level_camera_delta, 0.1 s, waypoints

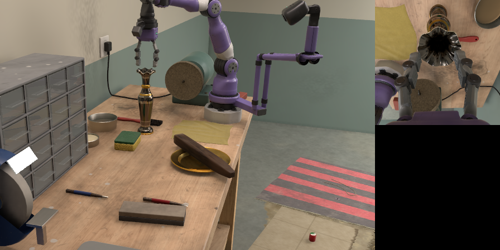R -124 307 1441, 0 100 0, -98 0 22, 46. Camera 555, 1 34 94, 100 -4 0

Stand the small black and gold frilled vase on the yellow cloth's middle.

R500501500499500500536
